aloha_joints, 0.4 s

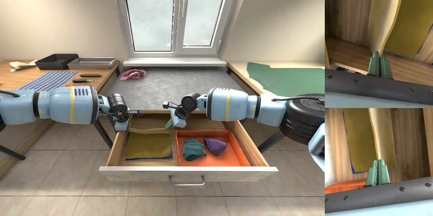R joints 124 22 -108 79 110 -48 132, 598 -29 135, 3 46 -89, 99 8 7, 2. L joints 132 30 -119 90 -95 61 -29, 599 189 119, 16 3 -99, -99 1 -16, 3. Torso joints 258. Base. Head 0 43. Camera 241 0 611, 73 0 -68, 0 -100 0
[2.300, 0.531, -2.081, 1.570, -1.654, 1.058, -0.503, 0.03, 2.159, 0.386, -1.888, 1.374, 1.914, -0.839, 2.296, 0.02, 0.258, 0.000, 0.000, 0.000, -0.001, 0.750]

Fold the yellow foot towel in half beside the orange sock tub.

[2.293, 0.544, -2.110, 1.642, -1.734, 1.038, -0.412, 0.05, 2.173, 0.393, -1.964, 1.460, 1.851, -0.758, 2.384, 0.01, 0.258, 0.000, 0.000, 0.000, 0.000, 0.751]
